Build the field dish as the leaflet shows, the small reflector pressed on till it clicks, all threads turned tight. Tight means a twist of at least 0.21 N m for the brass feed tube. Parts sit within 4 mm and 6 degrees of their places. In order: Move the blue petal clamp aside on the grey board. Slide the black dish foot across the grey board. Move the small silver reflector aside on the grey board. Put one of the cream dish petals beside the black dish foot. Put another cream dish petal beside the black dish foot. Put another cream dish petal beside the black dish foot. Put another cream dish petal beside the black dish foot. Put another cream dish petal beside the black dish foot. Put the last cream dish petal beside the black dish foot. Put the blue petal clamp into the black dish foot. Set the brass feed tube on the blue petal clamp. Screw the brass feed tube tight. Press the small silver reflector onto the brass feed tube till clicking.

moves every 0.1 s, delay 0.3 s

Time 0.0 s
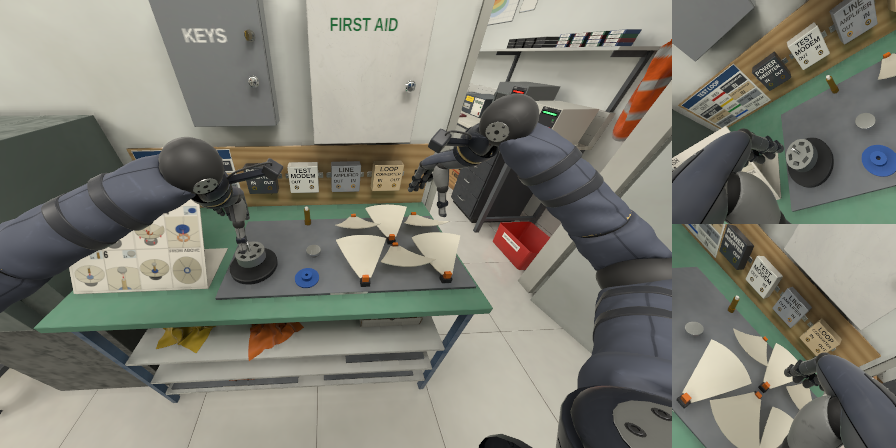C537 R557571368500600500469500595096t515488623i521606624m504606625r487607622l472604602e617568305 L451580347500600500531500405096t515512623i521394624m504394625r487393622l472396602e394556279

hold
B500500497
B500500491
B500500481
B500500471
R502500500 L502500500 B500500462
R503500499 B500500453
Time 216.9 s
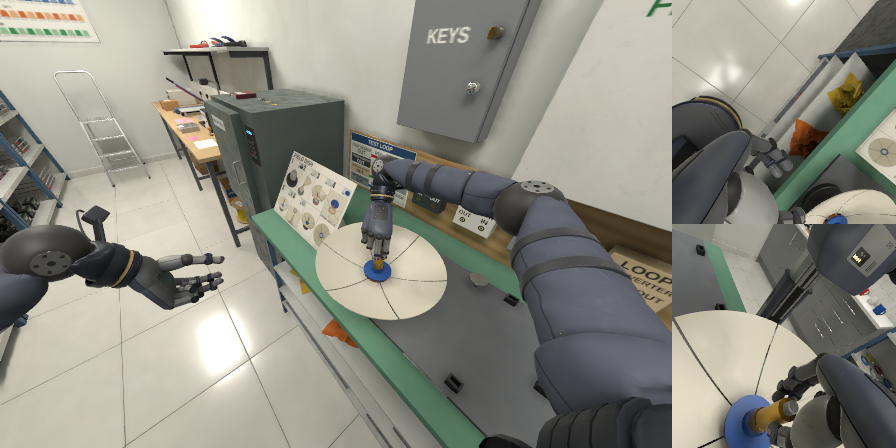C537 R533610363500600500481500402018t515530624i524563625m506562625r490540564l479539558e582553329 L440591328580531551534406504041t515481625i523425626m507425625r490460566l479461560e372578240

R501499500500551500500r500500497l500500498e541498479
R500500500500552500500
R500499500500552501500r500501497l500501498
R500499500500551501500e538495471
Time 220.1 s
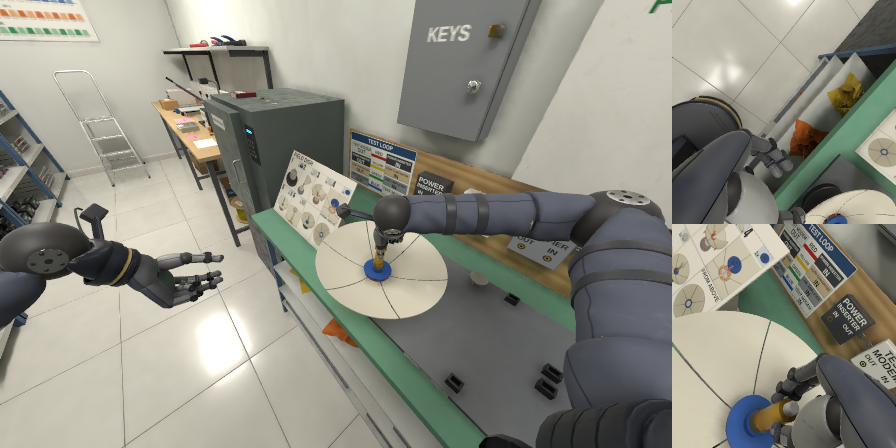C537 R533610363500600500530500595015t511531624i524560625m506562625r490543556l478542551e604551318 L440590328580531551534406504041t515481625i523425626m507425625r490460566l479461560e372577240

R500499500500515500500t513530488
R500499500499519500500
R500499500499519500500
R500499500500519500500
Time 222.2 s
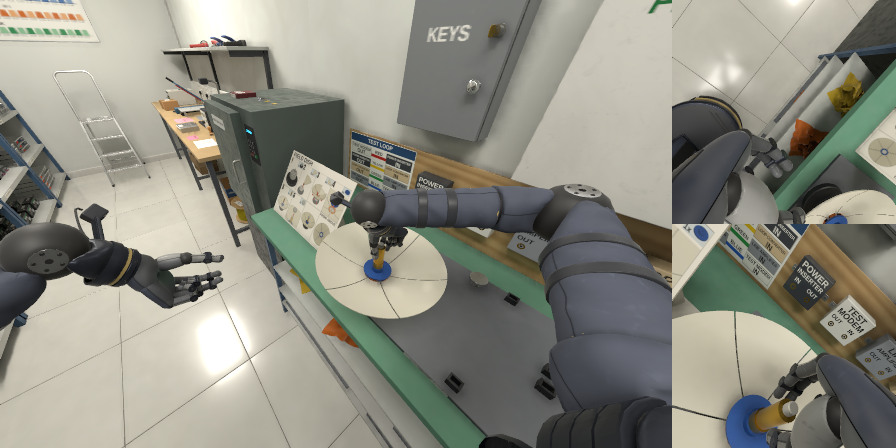C537 R533609363500600500566500575034t513522624i524570625m506571626r490541559l479540553e594552324 L440590328580531551534406504041t515481625i523425626m507425625r490460566l479461560e372577240

R500500500500497500500r500500502l501500502
R500500500500482500500r500500502e514496492
R501500500500466500500l501500502
R502499499500458500500
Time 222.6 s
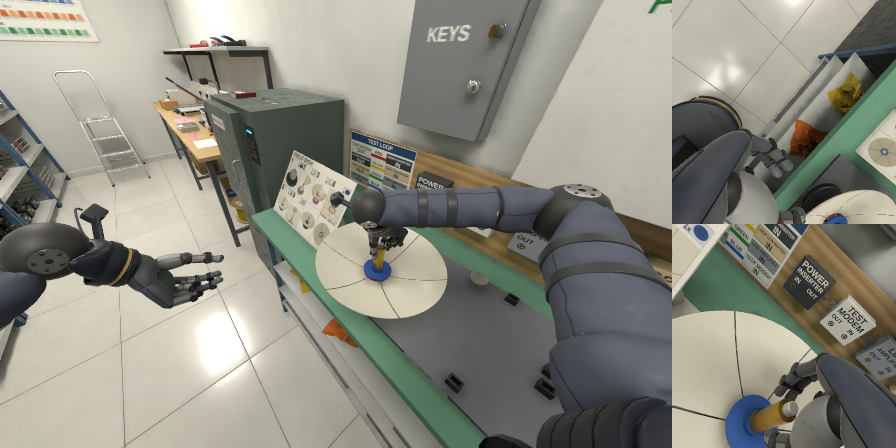C537 R533609363500600500566500575036t515521624i524572625m506572626r490540564l478539556e594552324 L440590328580531551534406504041t515481625i523425626m507425625r490460566l479461560e372577240

R501500499500456501500
R500500500500456501500l500500501
R500500500500459500500e528500475
R500499500501475500500
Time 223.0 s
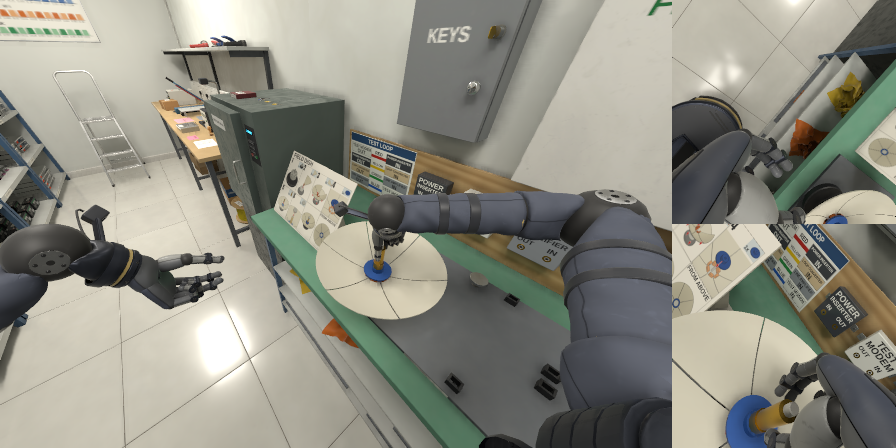C537 R533610363501600500537500593036t515521624i524572625m506572626r490540566l479539558e604552318 L440591328580531551534406504041t515481625i523425626m507425625r490460566l479461560e372578240

R500499500501491501500
hold
Rt500504501i500495500m500495500
Rm500494500
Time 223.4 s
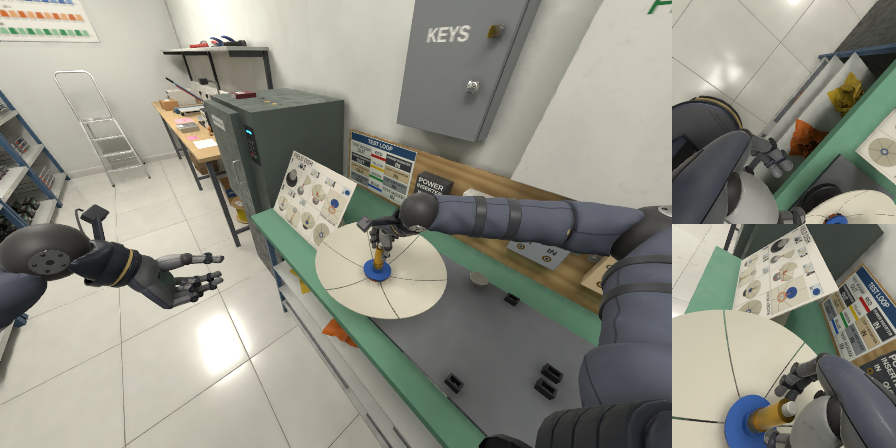C537 R533610363501600500476500597036t515521624i524572625m506572626r490540566l479539559e614553310 L440591328580531551534406504041t515481625i523425626m507425625r490460566l479461560e371577240

Rt500505500i500495500m500494500
Rt500506500i500494500m500494500
Rt500506500i500495500m500494500
Rt500505500i500494500m500494500
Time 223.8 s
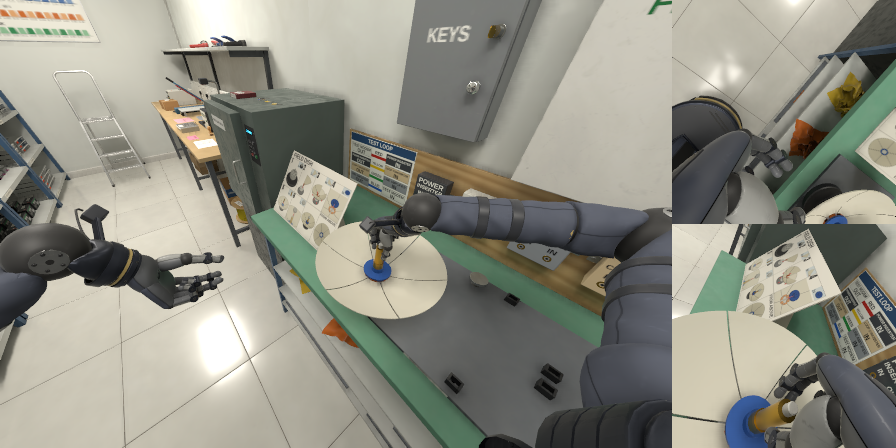C537 R533610363500600500475500597029t515524625i524568626m506568626r490540566l479539559e614553309 L440591328580531551534406504041t515481625i523425626m507425625r490460566l479461560e372577240

Rt500500499i500494500m500499500
Rt501509498i499496499m500496498
Rt502524492i498491496m500489495r500500498l500500498
Rt503530489i498489495m499487494r500500497l501500497
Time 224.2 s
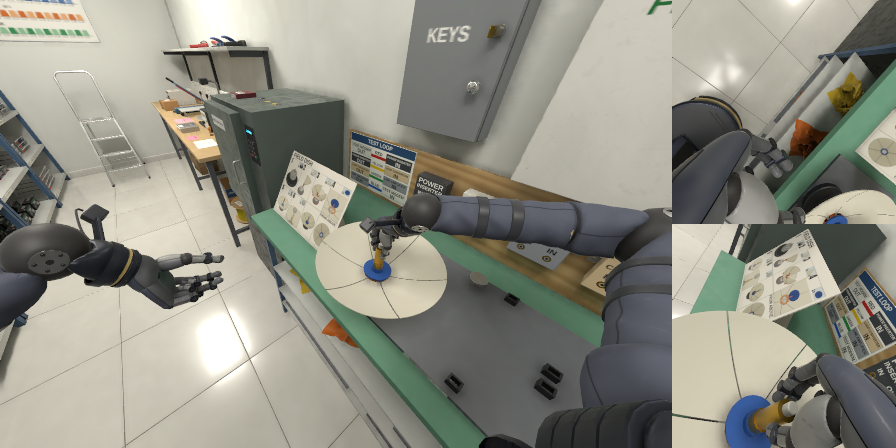C537 R533610363500600500475500597020t515528625i524563626m506563626r490540566l479539559e614553309 L440591328580531551534406504041t515481625i523425626m507425625r490460566l479461560e372577240

R500500500500501500500i498488495
R500499500500508500500t503527490m499487494r500500497l501501497
R500499499500515500500r500500497
R500500499500518500500l500500498
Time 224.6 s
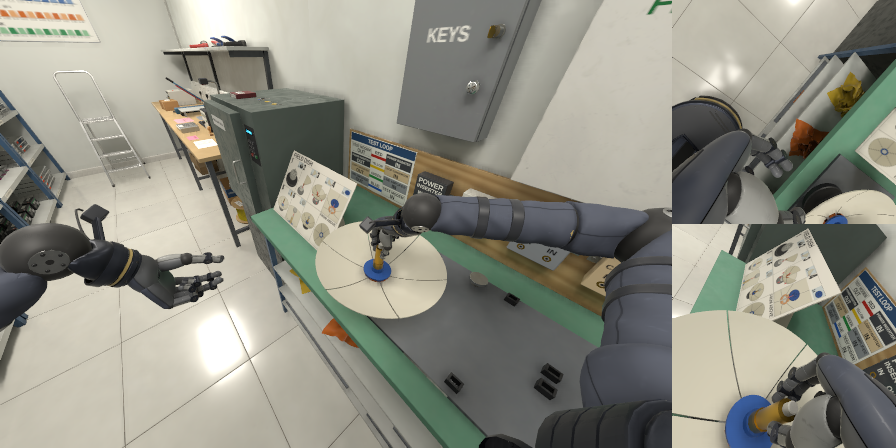C537 R533610363500600500475500597017t515530624i524562625m506562626r490540564l479539558e614553309 L440591328580531551534406504041t515481625i523425626m507425625r490460566l479461560e372577240

R500499499500519500500t506530488i498486495m500485493r500500497l500500498
R501499499500519500500t509533486i497485494m500483492l500500498
R501499499500519500500t510536484i497483493m499480490r500501497l500501498
R501499499499519499500t512536484l500501498
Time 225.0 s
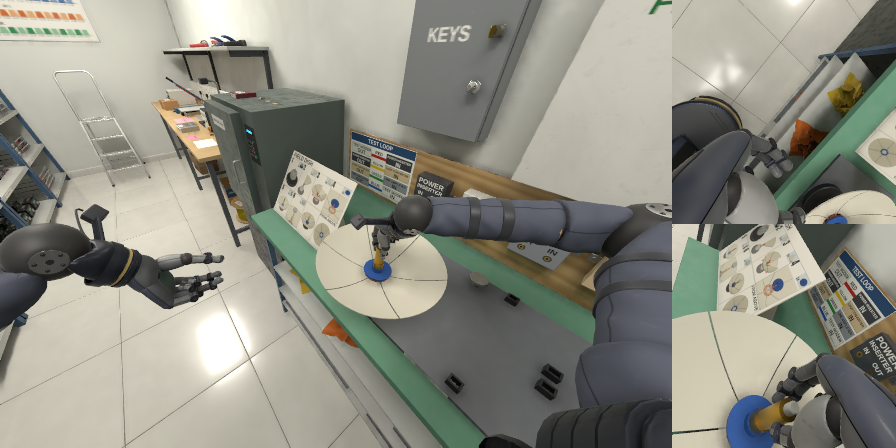C537 R533610363500600500496500600016t511531624i524561625m506562626r490540561l479540555e612553311 L440591328580531551534406504041t515481625i523425626m507425625r490460566l479461560e372577240

R501499499499519499500r500501498
R500499500500519500500r500501499l500501499e483496512
R501499500500518500500
R501499500500511500500t515534484i495483493r499501499
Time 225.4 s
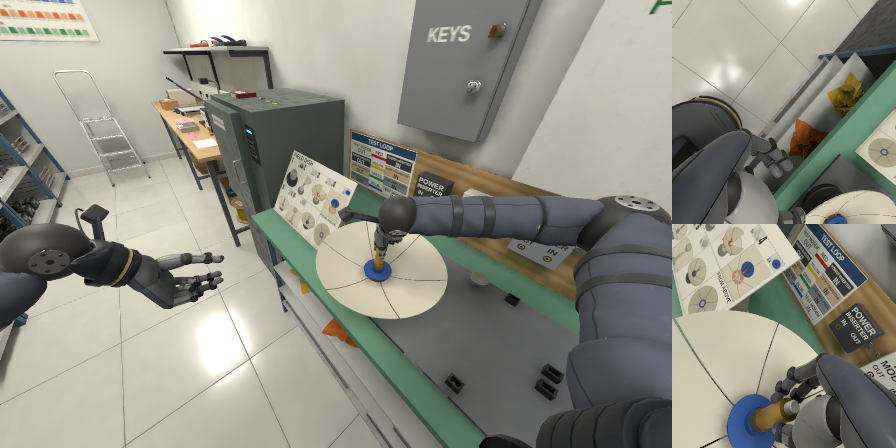C537 R533610363500600500524500597013t509533624i526560625m502561625r490541557l478541552e606553316 L440591328580531551534406504041t515481625i523425626m507425625r490460566l479461560e372577240

hold
Rt517534484i494482493r500501499
hold
R501499500500502500500
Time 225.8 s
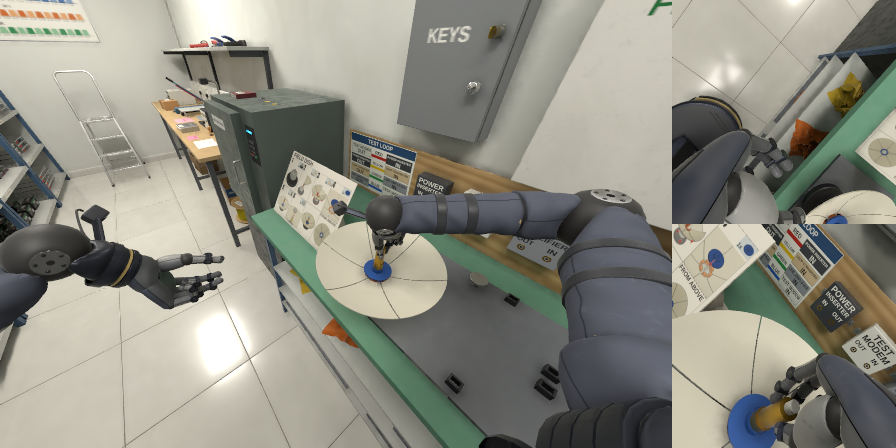C537 R533610363500600500542500591011t507534623i527559625m502561625r490542556l478541551e601552320 L440591328580531551534406504041t515481625i523425626m507425625r490460566l479461560e372577240

R501499500500509500500t518534484i494480491
R500499500499515500500
R500499500499518499500
R500499500499519499500t519534483i496480491
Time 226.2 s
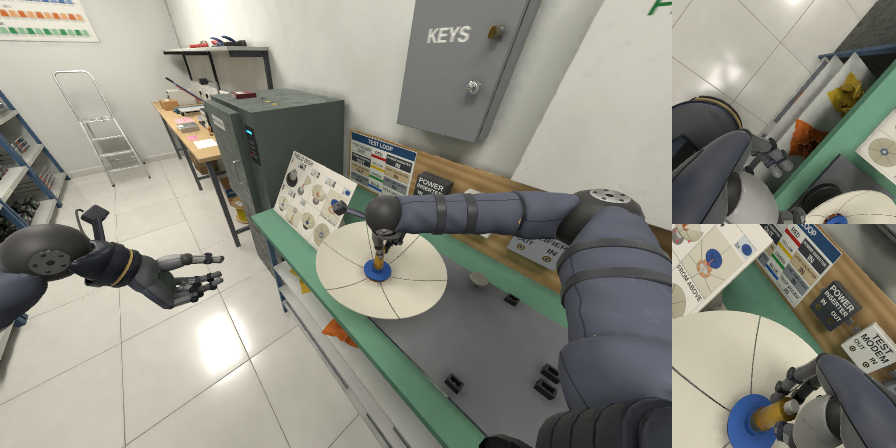C537 R533610363500600501543500590012t508533623i526560625m502560625r490543556l478542551e600552320 L440591328580531551534406504041t515481625i523425626m507425625r490460566l479461560e372577240

R500499499500520500500e485496508
R500499499500519500500
R500499499499512500500t521535483e489496505
hold
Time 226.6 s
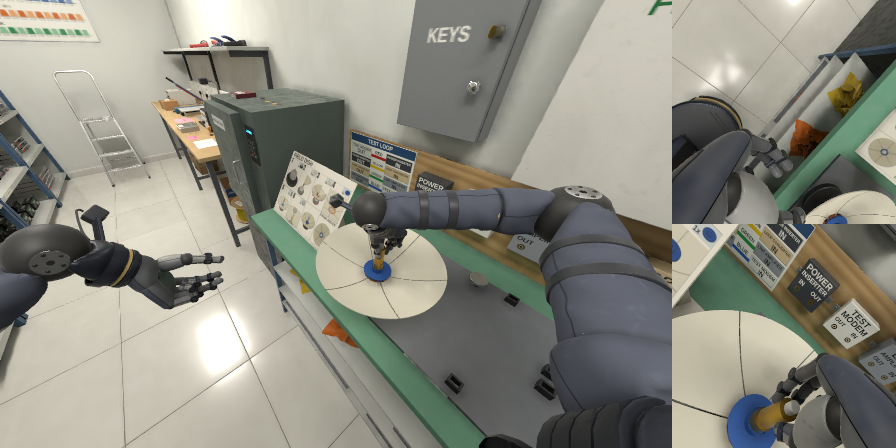C537 R533610363500600500563500577013t508533623i524561625m501560625r490543556l478542551e594553324 L440591328580531551534406504041t515481625i523425626m507425625r490460566l479461560e372577240

R501499499500501500500
hold
hold
Rt515527490i497484494m503485493
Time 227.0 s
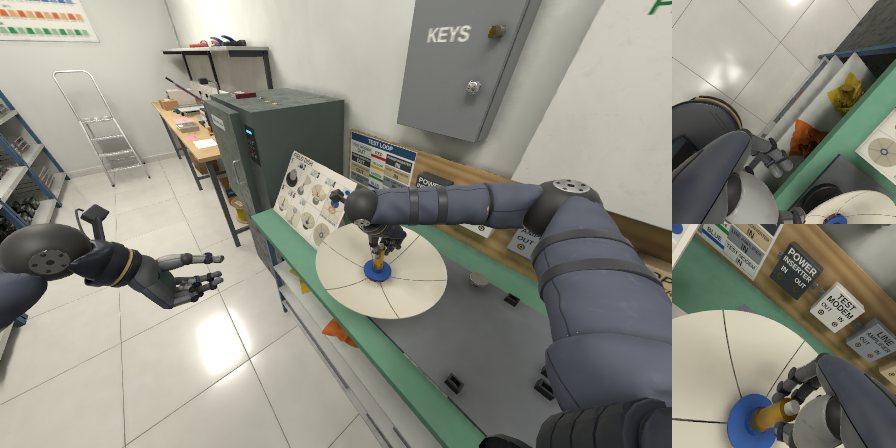C537 R533610363500600500575500566012t508533623i524561625m502560625r490543556l478542551e590551326 L440591328580531551534406504041t515481625i523425626m507425625r490460566l479461560e372577240

Rt507509498i499494498m501495498
Rt500499500i500501500m500501500
Rt500498500i499503500m499502500
Rt501497500i499503500m499503500
Rt501497500i499503500m499504500
Rt504489500i500511500m501511500r500500503l500499501
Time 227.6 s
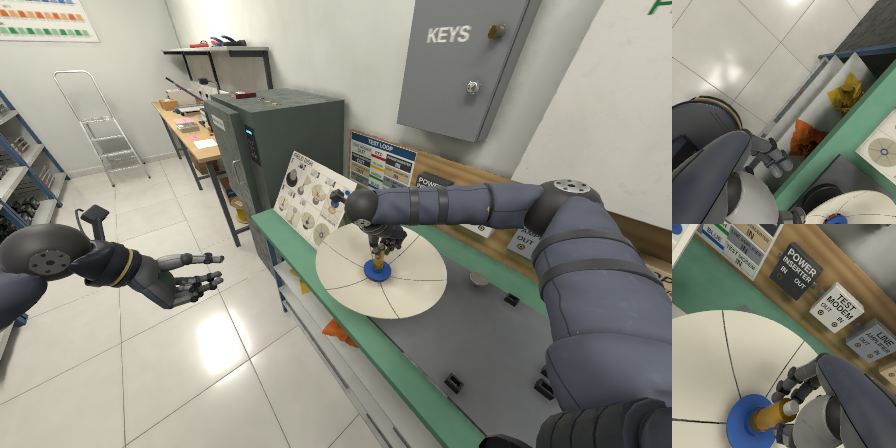C537 R533610363500600500576500566016t507531624i524563625m502562625r490543556l478542551e591551326 L440591328580531551534406504041t515481625i523425626m507425625r490460566l479461560e372577240

Rt505491500i500511499m503509500r500499504l501498505
Rt505494501i500506500m504506500r500498507l500499504
Rt504499501i500499500m503501500r500499504l500499503
R500498500i500498500m502500500r499501503l500500502
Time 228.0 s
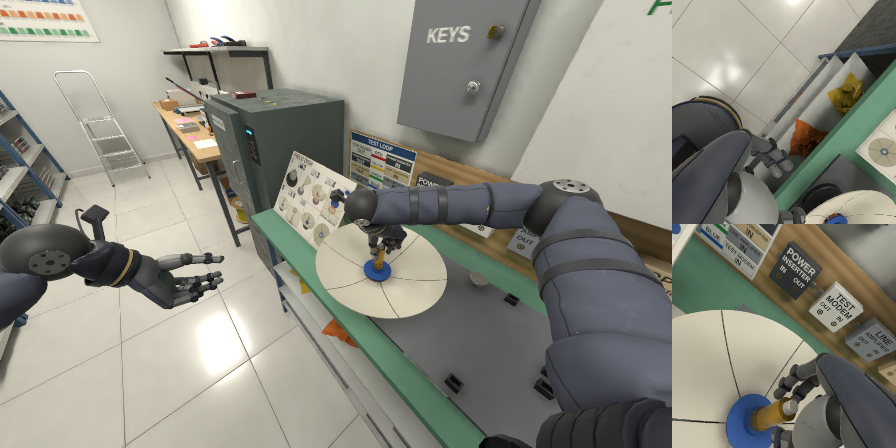C537 R533610363500600500576500565031t510524624i524571626m501570625r490542557l478541552e590551326 L440591328580531551534406504041t515481625i523425626m507425625r490460566l479461560e372577240

R500488500r500500502e499488499
R500476500m501500500r500500502l500500502e499475497
R499464499e497465495
R499460499r500500502l500500502e498461492
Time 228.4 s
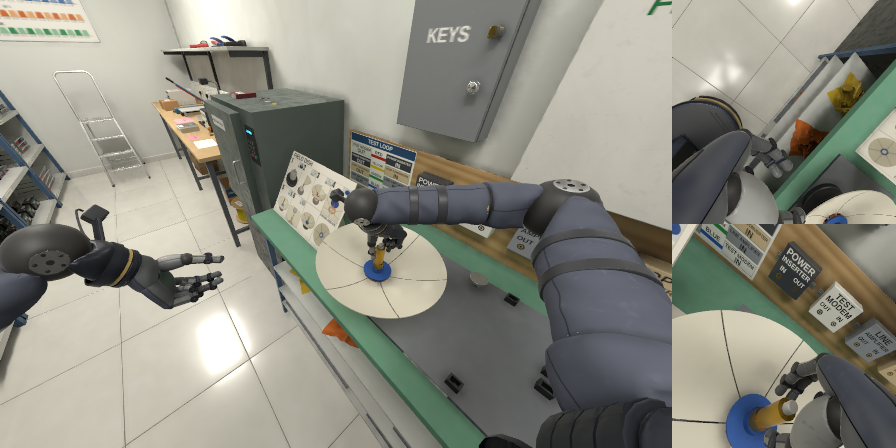C537 R533609363500600500576500565037t514521625i524573625m505573625r490542563l478540556e590551326 L440591328580531551534406504041t515481625i523425626m507425625r490460566l479461560e372577240

R500472500r500499501e498474494
Rr500499501l501500501e498491498
hold
hold
